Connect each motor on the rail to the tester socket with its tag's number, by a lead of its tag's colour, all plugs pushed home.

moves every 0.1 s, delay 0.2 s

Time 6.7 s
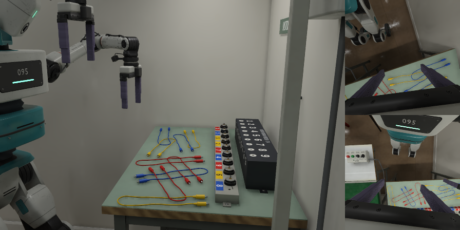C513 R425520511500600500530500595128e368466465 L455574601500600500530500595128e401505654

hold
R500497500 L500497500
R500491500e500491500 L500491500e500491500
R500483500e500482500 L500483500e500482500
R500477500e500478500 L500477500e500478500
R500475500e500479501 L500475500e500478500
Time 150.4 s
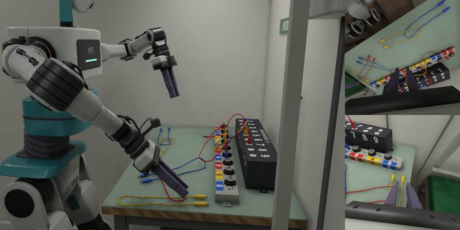C513 R512610462571571500500500400026e447524400 L503561584531594485545500589022e443515655

R504500500
R509501500
R515504500
R518508500
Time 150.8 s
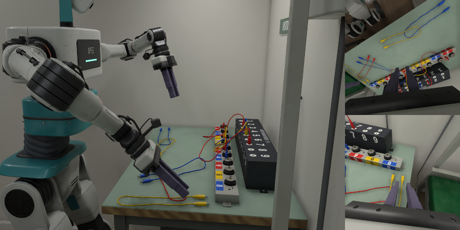C513 R513610462571571500500500400026e447524400 L503561584531594485545500589022e443515655

R518511499
R516512500
R512512500
R508511500
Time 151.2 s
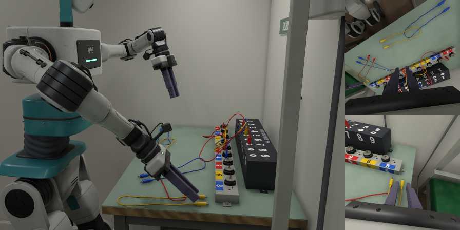C513 R521614462571571500500500400026e451525404 L503561584531594485545500589022e443515655

R504508500
R502505500
R501502500
hold
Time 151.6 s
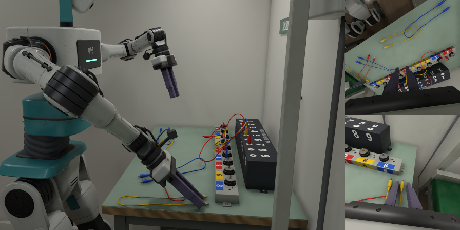C513 R524618462571571500500500400026e452527405 L503561584531594485545500589022e443515655

hold
R500501500500500500474
hold
hold
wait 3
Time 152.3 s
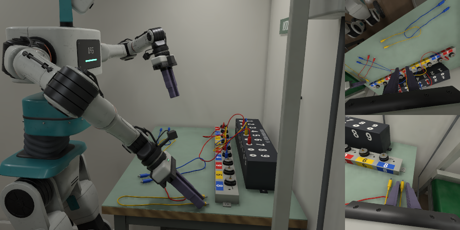C513 R524618462571571500500500400012e452528405 L503561584531594485545500589022e443515655

R500498501502501500500
R501493501504504500500
R503489503509509500500
R504486507517517500500
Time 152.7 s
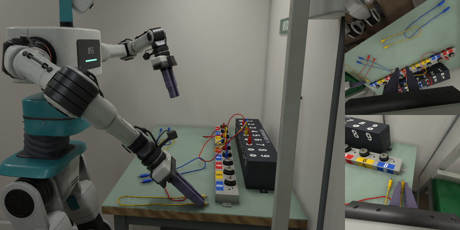C513 R523617463571571500498502400011e452527405 L503561584531594485545500589022e443515655

R505486511525524500500
R508486513530528500500e498510501
R510486516532530500500e500510502
R510486518533531500500e502514506
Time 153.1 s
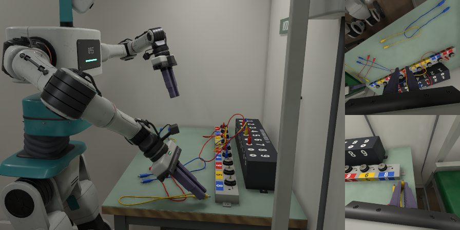C513 R525612466570571501475526407011e451529404 L503561584531594485545500589022e443515655

R510488518533532500500
R511490518533531501500
R512491518533531501500
R512491519533531501500
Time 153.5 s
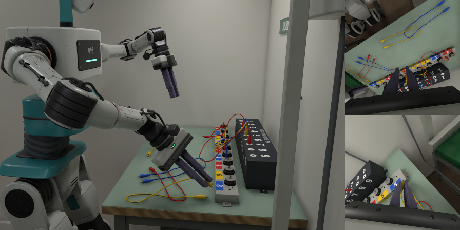C513 R530606474571571503436565459011e452537408 L503561584531594485545500589022e443515655

R513492519533531501500
R513494519533531502500e505519516
R513495519533531502500e506518518
R514496519533531502500
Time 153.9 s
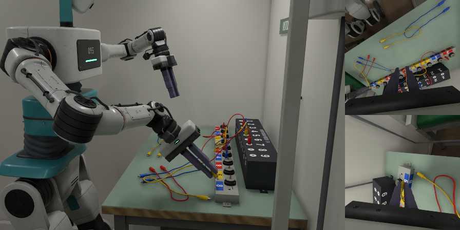C513 R536602482571571505431567527011e453546414 L503561584531594485545500589022e443515655

R514498518531529502500
R513500516528526502500
R512502513524523502500
R511504509521520502500
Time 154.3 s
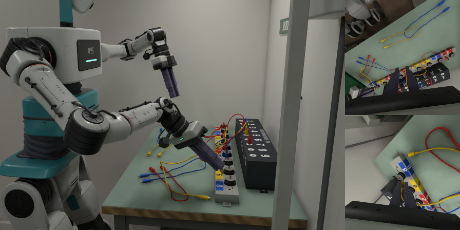C513 R541601490570571507451541577011e455553421 L503561584531594485545500589022e443515655

R509505506517516502500
R507504504514512501500
R505503503510509500500
R503503501506506500500
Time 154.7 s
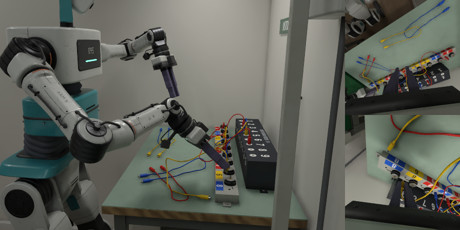C513 R546603494570571508480509598011e454561429 L503561584531594485545500589022e443515655

R501502500503503501500
hold
hold
R500500500500500500500
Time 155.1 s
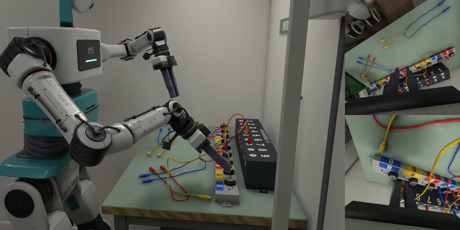C513 R547604495570571509487500599011e453563430 L503561584531594485545500589022e443515655

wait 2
R500502501
R500505501
R500507501
R499507501
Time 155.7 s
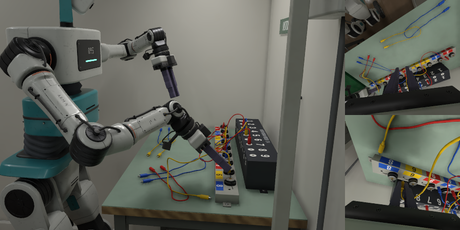C513 R547605495570571509487500599011e453563430 L503561584531594485545500589022e443515655

R499508500
R500509499e499500499
R499511499500500501500
R497514499
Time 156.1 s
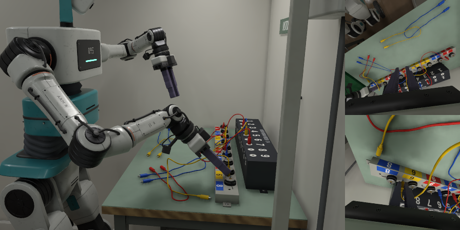C513 R547608495570570509487500599011e453564431 L503560584531594485545500589022e443515655

R496519498500500503500
R496523498
R496521498
R495520498499501505500
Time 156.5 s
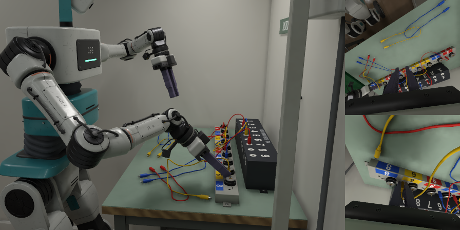C513 R547609495572569510487499599011e451565431 L503560584531594485545500589022e443515655

R497514498499501505500
R498507499499500504500
R499503500
R499501500
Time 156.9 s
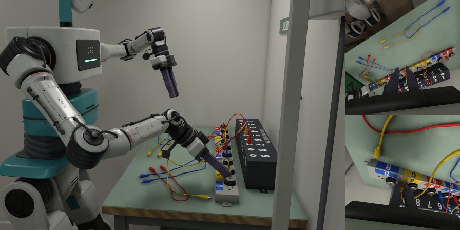C513 R547609495572569509487500599011e451565431 L503561584531594485545500589022e443515655

R499500500
hold
hold
R499500500500500500512
hold
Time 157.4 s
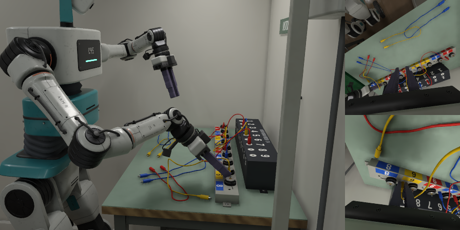C513 R547609495570571509487500599010e452565431 L503561584531594485545500589022e443515655

hold
hold
hold
hold
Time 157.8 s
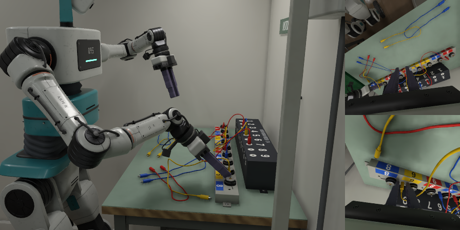C513 R547610495570571509487500599022e452565431 L503560584531594485545500589022e443515655

R498498499
R494493499
R488488498495496500500
R482484495486489499500
R480484493477481498500e506481484
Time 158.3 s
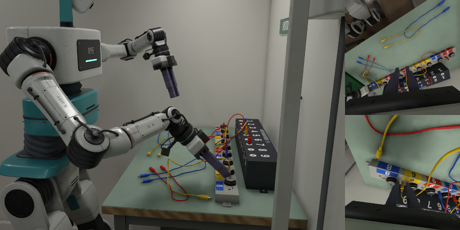C513 R546608495570571509487500599022e452565430 L503561584531594485545500589022e443515655

R481487493470476499500e510476485
R482490493467474499500e511476489
R482492492466473500500
R481494491466472501500
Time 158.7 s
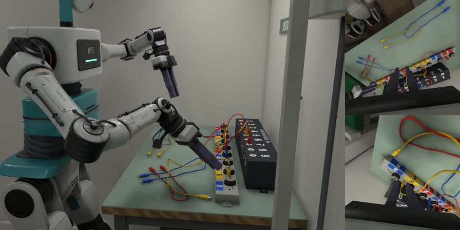C513 R537601492570571503458537583022e455555422 L503561584531594485545500589022e443515655

R481496490466472502500
R481498489466473503500
R482499489467473503500
R482501489467472504500e508477496
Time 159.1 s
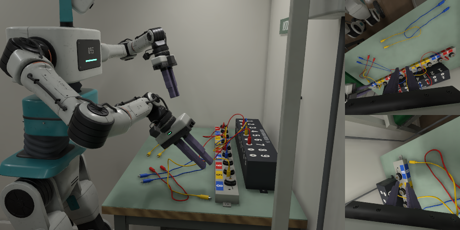C513 R529599488570571497435566538022e457548419 L503561584531594485545500589022e443515655

R482504488466472505500
R483506488467473506500
R484509489468473506500
R487511489469475506500
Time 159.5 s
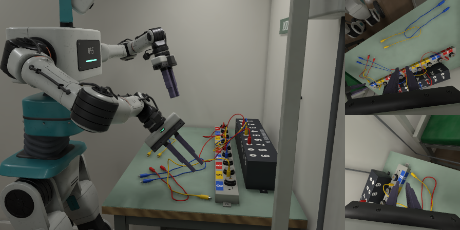C513 R520599483569571489430562464022e461536417 L503561584531594485545500589022e443515655

R491513491472477507500
R495513493476480507500
R498512495479483506500e509490509
R499511497483486505500e509491510
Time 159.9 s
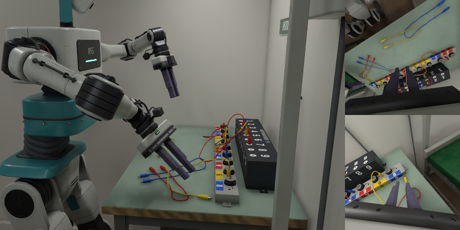C513 R515604478568571483446534423022e463532419 L503561584531594485545500589022e443515655

R501508498487489504500
R501506499490492503500
R501504500494495502500
R500502500497497501500
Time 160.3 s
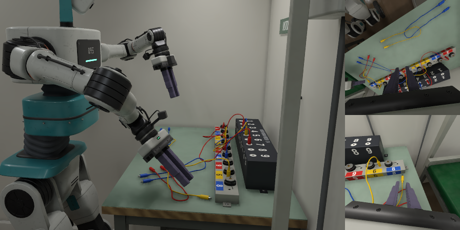C513 R515609477567571478465505406022e468529424 L503561584531594485545500589022e443515655

R500501500
hold
R500500500
hold
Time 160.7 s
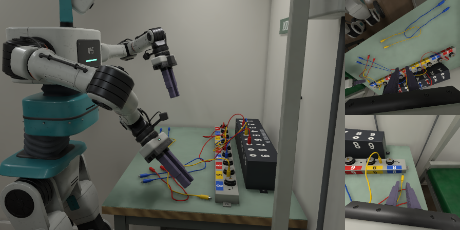C513 R515610477568570478469500405022e468528424 L503561584531594485545500589022e443515655

R502500499
R506501498
R511503497
R516506496
R518509494
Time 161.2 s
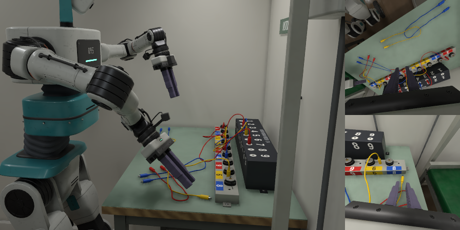C513 R518610476567570478469500405022e468528424 L503561584531594485545500589022e443515655

R517511495
R514512496
R510512497500500500500
R506510498
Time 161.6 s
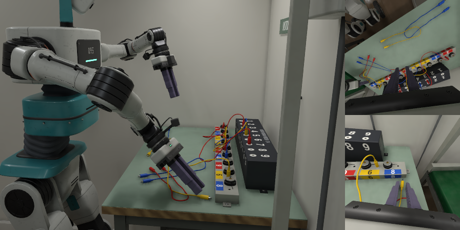C513 R524614474567571478468500405022e468529424 L503561584531594485545500589022e443515655

R503507499
R501504500
hold
hold
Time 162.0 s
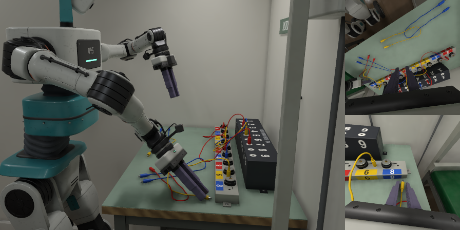C513 R527618473567571478468500405022e468531425 L503561584531594485545500589022e443515655

R500501500500500500478
hold
hold
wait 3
R500497500501501500500
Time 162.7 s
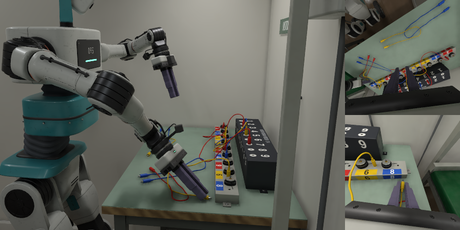C513 R527618473567570477468500405011e468532426 L503561584531594485545500589022e443515655

R501491500503502500500
R503481503509505499500
R504471508517510497500
R508463516524514496500
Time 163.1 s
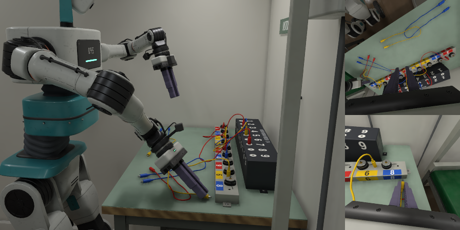C513 R527615473567571479466504406011e467530423 L503561584531594485545500589022e443515655

R514460525529518496500e497492493
R519461532531520497500e502494501
R521465536531520499500
R523470539532519500500
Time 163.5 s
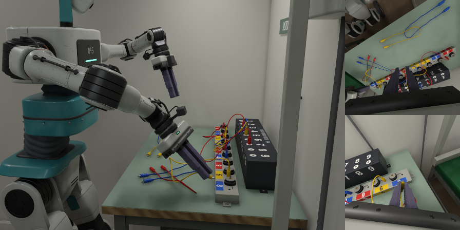C513 R531601480567573489449535421011e465527419 L503561584531594485545500589022e443515655

R524474541532520501500
R526477543531520502500
R526480544531520504500
R527483544531520505500
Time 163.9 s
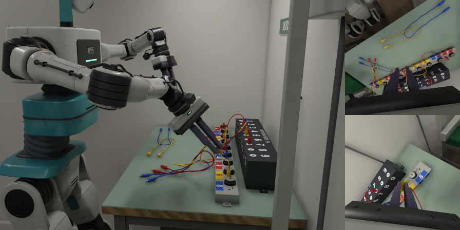C513 R542586500565575507429564472011e469530428 L503561584531594485545500589022e443515655

R528486545531520506500
R529490545530520508500e510509536
R529494545529520509500
R528499542527519509500
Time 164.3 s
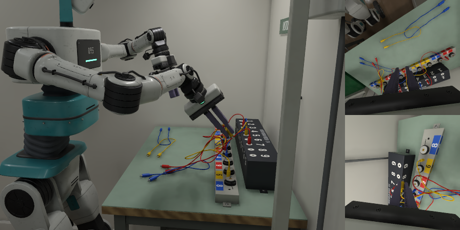C513 R552579517563575521422560519011e473534438 L503561584531594485545500589022e443515655

R526504538525517509500
R524508532522514509500
R520511525518512508500
R516512518514510506500
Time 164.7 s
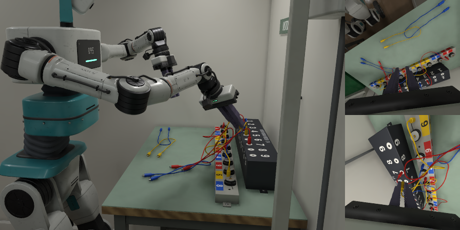C513 R566579538558573536428526564011e476538461 L503561584531594485545500589022e443515655

R513513513511508505500
R509511509508505504500
R505507505505503502500
R503504502502502501500
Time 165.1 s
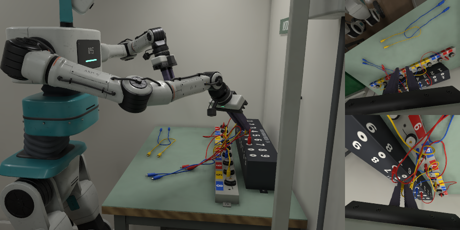C513 R572585545556571543436503577011e475539472 L503561584531594485545500589022e443515655

hold
R500500500500500500500
hold
hold
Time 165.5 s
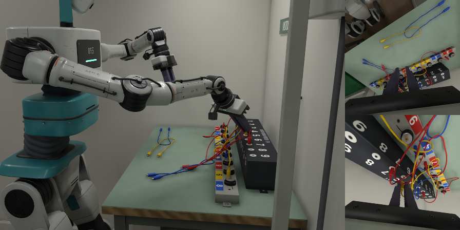C513 R573586546555571544438500579011e475539473 L503561584531594485545500589022e443515655

hold
R500502503
R500503505
R500505505
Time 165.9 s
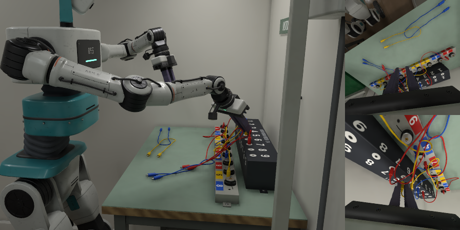C513 R573586546555571544438500579011e475539473 L503561584531594485545500589022e443515655

R500506502
R500505499
R500503497
R500501494
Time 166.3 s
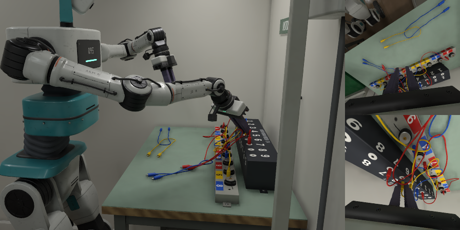C513 R573588548555571544438500579011e474540475 L503561584531594485545500589022e443515655

R499500491
R499500491
R500500494
hold
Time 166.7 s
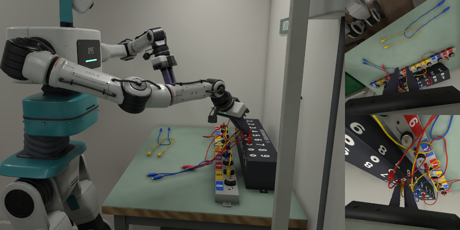C513 R573589546555571544438500579011e474541472 L503561584531594485545500589022e443515655

R500500501
R500500505
R501500507
R501499506
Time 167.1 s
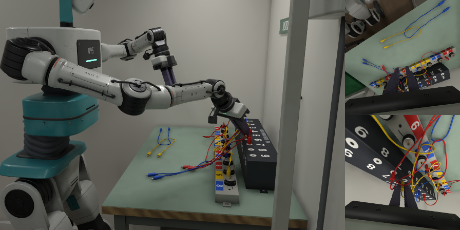C513 R573589544555571544438500579011e474541472 L503561584531594485545500589022e443515655

hold
R500501501
R499503500
R499505500
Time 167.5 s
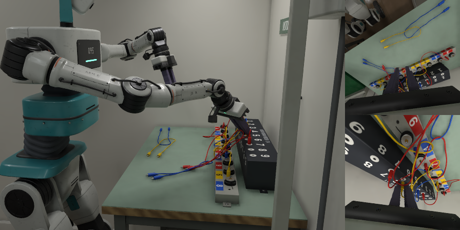C513 R573589546556571544438500579011e474540474 L503561584531594485545500589022e443515655

R500506499
R500505500
hold
hold
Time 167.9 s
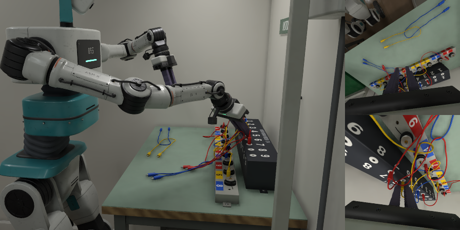C513 R573590546556570544438500578011e474541474 L503560584531594485545500589022e443515655

hold
R499505499
R499508498499500502500
R498510498
R498513498
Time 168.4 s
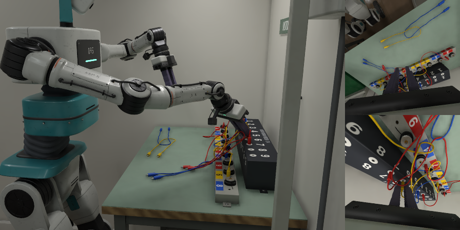C513 R573591547556570544438500579011e474541474 L503561584531594485545500589022e443515655

R498518497
R497520496498500503500
R497520496
hold
